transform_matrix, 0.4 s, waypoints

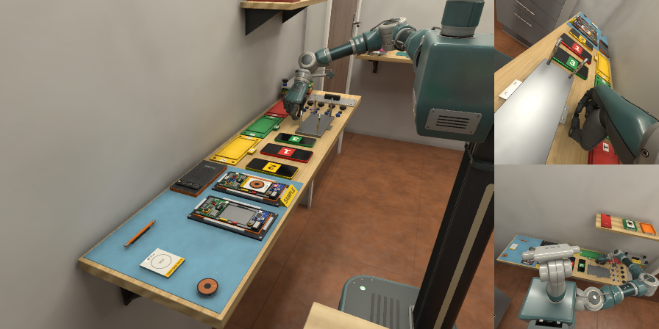R 477 -329 815, 1 0 -100, 20 98 0, 3, tips 18 34 106, 18 59 108, 6 44 63, -10 41 57, -22 41 52. Base. Camera 203 966 1325, 31 -82 -48, -94 -35 0
matrix: -0.979 0.202 0.005 0.477 0.202 0.979 -0.001 -0.329 -0.006 0.000 -1.000 0.815; gripper: 0.003; thumb: 0.018 0.034 0.106; index: 0.018 0.059 0.108; middle: 0.006 0.044 0.063; ring: -0.010 0.041 0.057; little: -0.022 0.041 0.052
base: 0.000 0.000 0.000

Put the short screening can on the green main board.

matrix: -0.981 0.192 0.003 0.486 0.192 0.981 -0.001 -0.205 -0.004 -0.001 -1.000 0.826; gripper: 0.000; thumb: 0.018 0.041 0.103; index: 0.019 0.053 0.105; middle: 0.006 0.045 0.063; little: -0.021 0.042 0.051
